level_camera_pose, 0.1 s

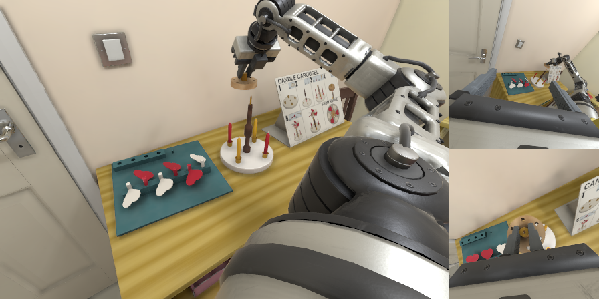R 59 169 615, -20 76 61, 95 0 31, 18. L -346 -16 -64, 9 17 98, 98 -20 -5, 110. Base. Head -58 37. Camera 484, 0 60 80, 100 0 0
R515542404480576561595500531018 L413496234509517598598480495110 B500500500 E500500

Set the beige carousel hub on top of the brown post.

R520543403482576562596500528014
